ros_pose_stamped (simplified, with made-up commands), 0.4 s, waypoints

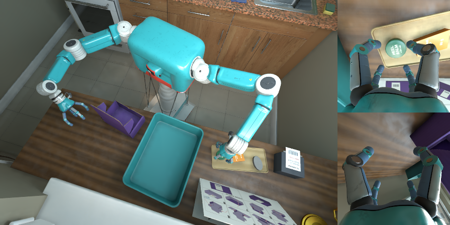R 618 -196 120, 6 59 -80, -9 81 58, 106, tips 0 -59 123, 59 0 124, 0 60 123, -60 0 123. L 321 593 60, 0 0 -100, -90 44 0, 73, tips 0 43 123, 43 0 123, 0 -44 124, -43 0 123. Base. Camera 635 435 991, -35 -23 -91, -56 83 1
right_pose: {position: {x: 0.6181, y: -0.1956, z: 0.1201}, orientation: {x: -0.033, y: 0.949, z: 0.310, w: 0.043}}
right_gripper: {position: 0.1056}
right_thumb: {thumb_x: 0.0000, thumb_y: -0.0595, thumb_z: 0.1232}
right_index: {index_x: 0.0589, index_y: 0.0000, index_z: 0.1235}
right_middle: {middle_x: 0.0000, middle_y: 0.0595, middle_z: 0.1231}
right_ring: {ring_x: -0.0595, ring_y: 0.0000, ring_z: 0.1232}
left_pose: {position: {x: 0.3207, y: 0.5931, z: 0.0602}, orientation: {x: -0.529, y: 0.849, z: 0.000, w: 0.001}}
left_gripper: {position: 0.0734}
left_thumb: {thumb_x: 0.0000, thumb_y: 0.0433, thumb_z: 0.1233}
left_index: {index_x: 0.0431, index_y: 0.0000, index_z: 0.1235}
left_middle: {middle_x: 0.0000, middle_y: -0.0435, middle_z: 0.1236}
left_ring: {ring_x: -0.0433, ring_y: 0.0000, ring_z: 0.1234}
base: {forward: 0.0000, left: 0.0000, turn_left: 0.000}

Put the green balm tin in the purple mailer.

right_pose: {position: {x: 0.6181, y: -0.1959, z: 0.1203}, orientation: {x: -0.031, y: 0.950, z: 0.308, w: 0.045}}
right_thumb: {thumb_x: 0.0000, thumb_y: -0.0596, thumb_z: 0.1232}
right_index: {index_x: 0.0593, index_y: 0.0000, index_z: 0.1235}
right_middle: {middle_x: 0.0000, middle_y: 0.0593, middle_z: 0.1230}
right_ring: {ring_x: -0.0599, ring_y: 0.0000, ring_z: 0.1231}
left_pose: {position: {x: 0.3220, y: 0.5976, z: 0.0197}, orientation: {x: -0.564, y: 0.826, z: 0.000, w: 0.000}}
left_gripper: {position: 0.0737}
left_thumb: {thumb_x: 0.0000, thumb_y: 0.0427, thumb_z: 0.1233}
left_index: {index_x: 0.0434, index_y: 0.0000, index_z: 0.1235}
left_middle: {middle_x: 0.0000, middle_y: -0.0437, middle_z: 0.1238}
left_ring: {ring_x: -0.0437, ring_y: 0.0000, ring_z: 0.1234}
base: {forward: 0.0001, left: 0.0000, turn_left: 0.000}
